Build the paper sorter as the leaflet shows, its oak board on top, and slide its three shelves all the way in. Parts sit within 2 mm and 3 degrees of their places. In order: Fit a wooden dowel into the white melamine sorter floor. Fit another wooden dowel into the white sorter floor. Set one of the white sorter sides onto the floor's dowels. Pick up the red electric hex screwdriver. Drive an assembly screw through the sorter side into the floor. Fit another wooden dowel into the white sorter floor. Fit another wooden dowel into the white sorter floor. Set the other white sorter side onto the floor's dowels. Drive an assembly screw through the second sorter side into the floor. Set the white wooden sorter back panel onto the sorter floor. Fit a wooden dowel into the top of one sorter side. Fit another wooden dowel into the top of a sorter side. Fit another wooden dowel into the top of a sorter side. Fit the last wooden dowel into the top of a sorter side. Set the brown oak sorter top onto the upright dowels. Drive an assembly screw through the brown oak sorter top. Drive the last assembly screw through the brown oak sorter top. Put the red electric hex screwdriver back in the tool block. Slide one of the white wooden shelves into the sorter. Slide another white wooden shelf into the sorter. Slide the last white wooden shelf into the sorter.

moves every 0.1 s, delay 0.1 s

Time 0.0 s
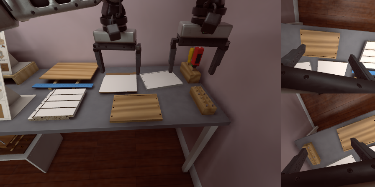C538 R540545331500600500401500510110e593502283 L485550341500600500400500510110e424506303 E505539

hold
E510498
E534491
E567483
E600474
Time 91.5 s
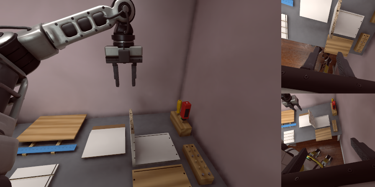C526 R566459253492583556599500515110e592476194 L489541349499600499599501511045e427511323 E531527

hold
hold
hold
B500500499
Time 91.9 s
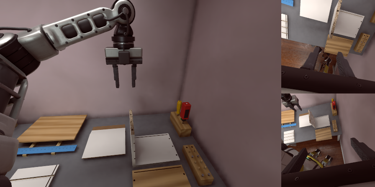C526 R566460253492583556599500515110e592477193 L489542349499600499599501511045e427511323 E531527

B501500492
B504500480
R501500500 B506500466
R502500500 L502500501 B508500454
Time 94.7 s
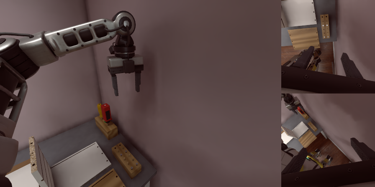C526 R566459253492583556599500515110e592477194 L489550351501600501590499543070e425513323 E531527

L480526528501471497500
L480524529501471497500
L480524529501471498500
L480524529501471497500
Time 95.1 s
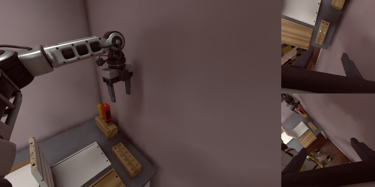C526 R566459253492583556599500515110e592477194 L481561363505600503563495577070e420520322 E531527

L479523530501471497500e494506498
L479523530500471497500
L479522530500471496500
L478522529500471496500
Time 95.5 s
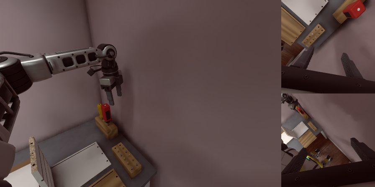C526 R566460253492583556599500515110e593477193 L472572376507600506524493597070e418523322 E531527

L478522529500471496500
L479522530500472496500
L479521530499472496500
L478520530499471495500
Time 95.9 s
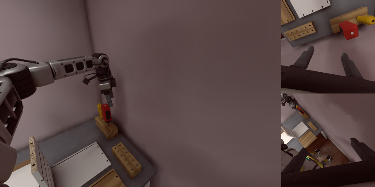C526 R566460253492583556599500515110e593477193 L463581389510599508481494598070e419527323 E531527

L478520529499472495500
L479518525499475496500
L483514521499479497500
L489509515500485498500
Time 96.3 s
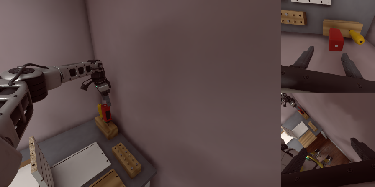C526 R566460253492583556599500515110e593477193 L454589401513599510444499583070e424531326 E531527

L494506509500491498500
L497502504
L499501501500499500500
hold
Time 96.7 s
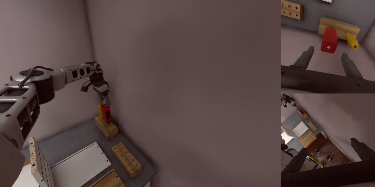C526 R566460253492583556599500515110e593477193 L451592405514598512435500576070e428533328 E531527

hold
L499505500
L499511499
L499515499500501500500
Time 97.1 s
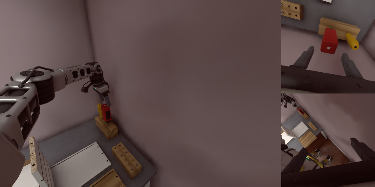C526 R566460253492583556599500515110e593477193 L451593405514598512434500575070e428533328 E531527

L499517499
L499522500
L500527500
L500528500
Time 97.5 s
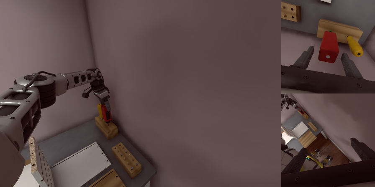C526 R566460253492583556599500515110e593477193 L451602404514598511435500576070e428536328 E531527

L500526500
L500520500
L500512500
L500505500
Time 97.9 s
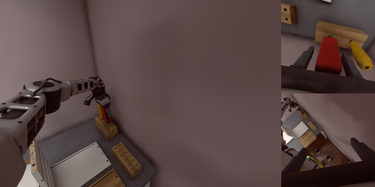C526 R566460253492583556599500515110e593477193 L451612404514598511435500576070e430541329 E531527

hold
hold
L500500500500500501460
L500500500500500501460
L500500500500500500460
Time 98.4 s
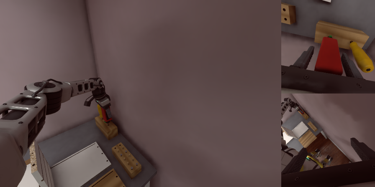C526 R566460253492583556599500515110e593477193 L451612404513598512435500576064e431542329 E531527

L500500500500500500460
L500499500500500500490
L500495500500500500490
L500489500500500500490
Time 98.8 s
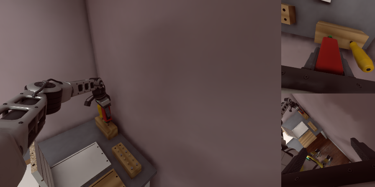C526 R566460253492583556599500515110e593477193 L451612404513599511435500576042e431542329 E531527

L500479500
L500470500
L500464500
L501464499501501500500
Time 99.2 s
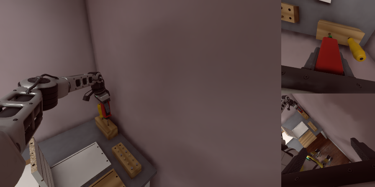C526 R566460253492583556599500515110e593477193 L451603404513599511435500576042e429538328 E531527

L502466497500504500500e495483496
L503470493500509501500e494485497
L509477485500516502500e488488493
L513484476499521502500e485491493
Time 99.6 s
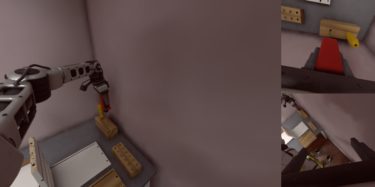C526 R566459253492583556599500515110e592477193 L452589402513599511443499582042e426531327 E531527

L517490469499525502500
L519493465499528502500
L520496464499529501500
L520498463498529501500
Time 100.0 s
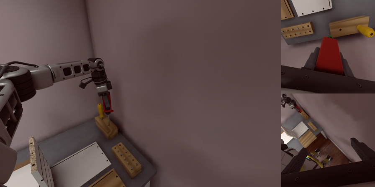C526 R566459253492583556599500515110e592477193 L459585388512599505478498598042e418529323 E531527

L521499463498530501500
L520500463498530500500
L520502464499529499500
L520504464499529499500
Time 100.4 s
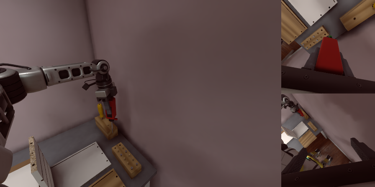C526 R566459253492583556599500515110e592476193 L467585372512599497522500598042e414529320 E531527

L520506464498529499500
L519508465498529498500
L516510470498526498500e500500500
L512511476499521498500e500499500
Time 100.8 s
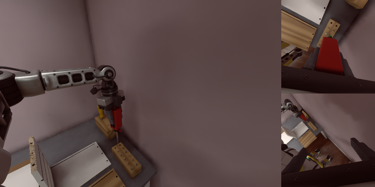C526 R566459253492583556599500515110e592476193 L476589357511599490561501579042e412531319 E531527

L508509486499514498500
L503508493499509499500
L501504498
hold
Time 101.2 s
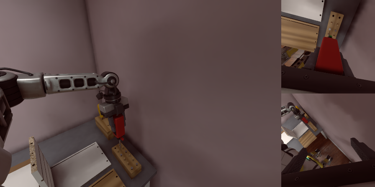C526 R566460253492583556599500515110e593477193 L478593352511598487575501566042e412531319 E531527

hold
L500501500
L500504500
L500508500
L500511501501500500500
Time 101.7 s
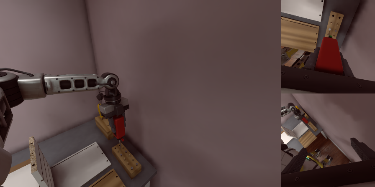C526 R566460253492583556599500515110e593477193 L478594352511598487575500566042e412531319 E531527

L499510501
L499506500
hold
hold
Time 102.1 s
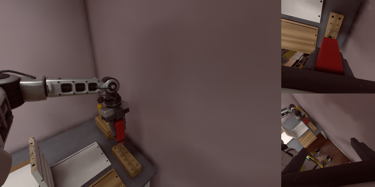C526 R566460253492583556599500515110e593477193 L478599352511599488575500566042e413533320 E531527

hold
L500500500
L500501499
L500503499
L500504500499500500500
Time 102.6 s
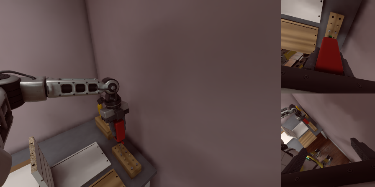C526 R566460253492583556599500515110e593477193 L478599352511599488575500566042e413533320 E531527

L500504500
L500505500
L500506499
L500507500
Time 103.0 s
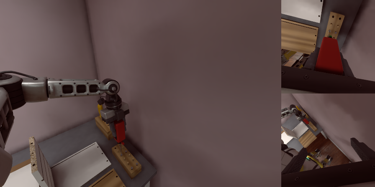C526 R566460253492583556599500515110e593477194 L478601352511599487575500566042e413533320 E531527

hold
hold
hold
hold
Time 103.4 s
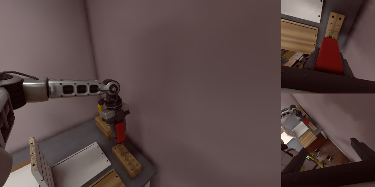C526 R566460253492583556599500515110e593477194 L478601352511599487575501566042e413533321 E531527

L500503500
L500500500
L500495500
L500489500
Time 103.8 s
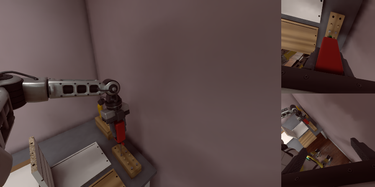C526 R566460253492583556599500515110e593477193 L478601352511599487575501566042e413533320 E531527

L501480500
L501474500
L501473500
L500474499
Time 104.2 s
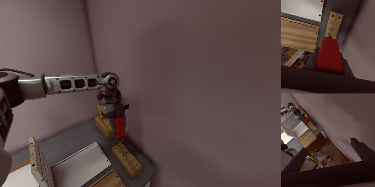C526 R566460253492583556599500515110e592477193 L479592352511598487575500566042e413532320 E531527

L500480500
L500488500
L500495500
hold
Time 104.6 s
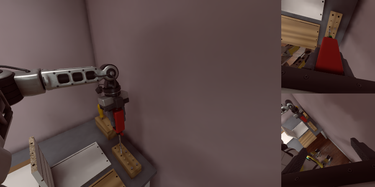C526 R566460253492583556599500515110e593477193 L479586352511598487575500566042e412530319 E531527

L500498500
hold
hold
hold
L500495500
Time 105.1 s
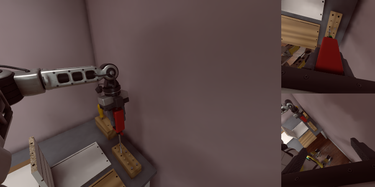C526 R566460253492583556599500515110e593477193 L478585352511598487575500566042e412530319 E531527

L500490500
L500487500
L500488500
L500492500
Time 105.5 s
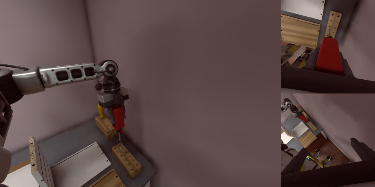C526 R566460253492583556599500515110e593477193 L478582352511598487575500566042e412529319 E531527

hold
hold
hold
B498500500
B492500500
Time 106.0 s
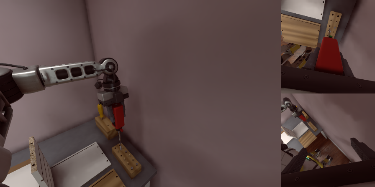C526 R566460253492583556599500515110e593477193 L479580352511598487575500566042e412529319 E531527

L500499499 B483500500
B474500500
B465500500
B457500500
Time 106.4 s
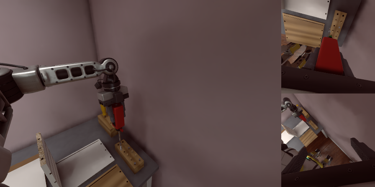C526 R566460253492583556599500515110e593477195 L479581352511598487575501566042e413529321 E531527

B451500500
B445500500
B440500500
B435500500
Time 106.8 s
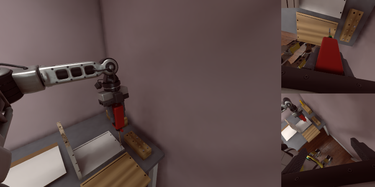C526 R566460253492583556599500515110e594477196 L479581352511598487575500566042e414529322 E531527

B432500500
B430500500
B430500500
B431500500
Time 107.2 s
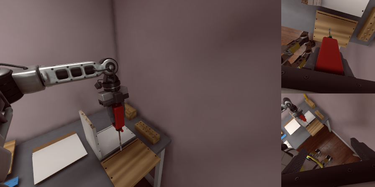C526 R566460253492583556599500515110e595477197 L479580352511598487575500566042e414529322 E531527

B433500501
B435500501
B439500500
B444500499
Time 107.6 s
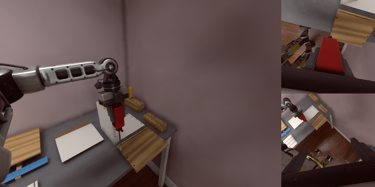C526 R566460253492583556599500515110e594477196 L479580352511598487575500566042e414529322 E531527

B450500500
B456500500
B464500500
B472500500
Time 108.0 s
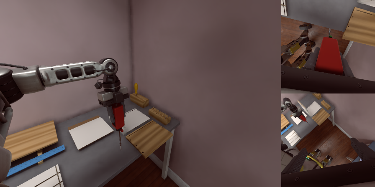C526 R566460253492583556599500515110e594477195 L479580352511598487575500566042e414529321 E531527

B481500500
B490500500
B499500503
B508500511
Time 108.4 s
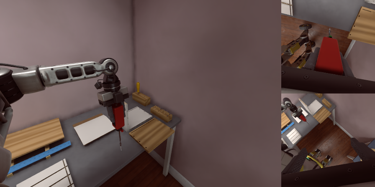C526 R566460253492583556599500515110e593477194 L479580352511598487575500566042e413529320 E531527

B517500523
B525501535
L499500501 B533501545
R500500502 B539502555
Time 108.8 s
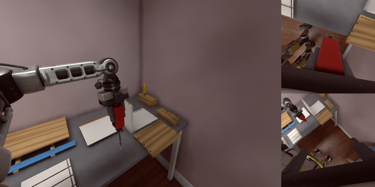C526 R566460253492583556599500515110e591477190 L479580352511599487575500566042e413529319 E531527

B545502563
B549503570
L499499500 B553504574
R499500501 L499499500 B554504577
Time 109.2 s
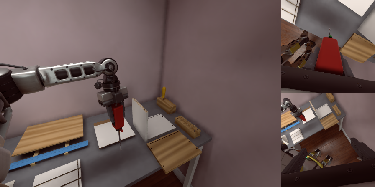C526 R566460253492583556599500515110e590477188 L478580352511599487575500566042e413529319 E531527

B555504578
B554504577
B552504573
B548503568
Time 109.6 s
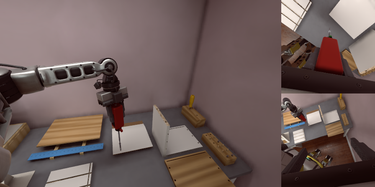C526 R566460253492583556599500515110e590476188 L478580352511598487575500566042e413529319 E531527

B544503561
B538502553
B531501544
B523500533
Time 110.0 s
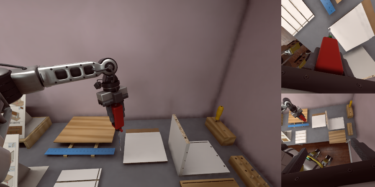C526 R566460253492583556599500515110e591476190 L478581352511598487575500566042e413529318 E531527

R500500497 L501498499 B515500521
R500500497 B506500509
hold
L500498499
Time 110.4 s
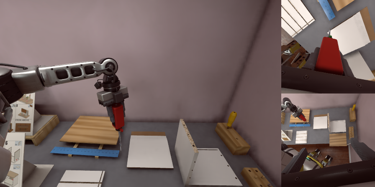C526 R566460253492583556599500515110e592477193 L478581352511598487575500566042e412529319 E531527

hold
hold
hold
hold
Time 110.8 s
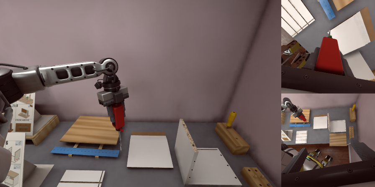C526 R566460253492583556599500515110e593477193 L479580352511598487575500566042e412529319 E531527

hold
R498502499500500500460 L502497497500501500500
R496505499500500500460 L506494493500503500500
R494514501500500500460 L512488486500506500500
R494524504500500500475 L518482478501508500500
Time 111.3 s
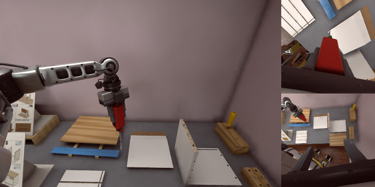C526 R565461253492583556599500515070e593477193 L480580350511598486577500564042e413529319 E531527

R495532508 L524477472501510500500
R495536510 L528475468500512501500
R495538511500500501500 L529474466500512501500
R496538511499499502500e514515495 L529473466500512500500
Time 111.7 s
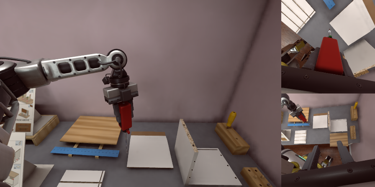C526 R563474256492583556599500514045e599483191 L489571339508599486585500552042e417525322 E531527

R496536510498499505500 L529473466500513499500
R495533510497499508500 L529474466500513500500e527479507
R495530510495498511500 L529474467500512500500
R495526510494498513500 L529473467500512500500
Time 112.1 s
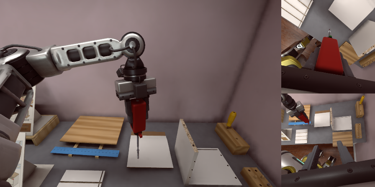C526 R561489261486583553599507515045e606489190 L501560324505599485594500535042e428518325 E531527

R495522509494498515500 L529473466499513500500
R494520508493498517500 L529473466499513500500
R495518506492498517500 L529474466500512500500
R496516506492499517500 L528474467500512500500
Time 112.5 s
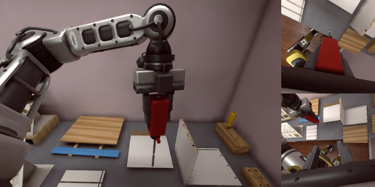C526 R558500265466583545594530516045e611496192 L514548309502599484599501517042e443509327 E531527

R495514505492499517500 L525477470499511499500
R495513505491499517500 L520481475499509499500
R495512505491500517500 L513486484500506500500
R495511505491501517500 L508492491500504500500
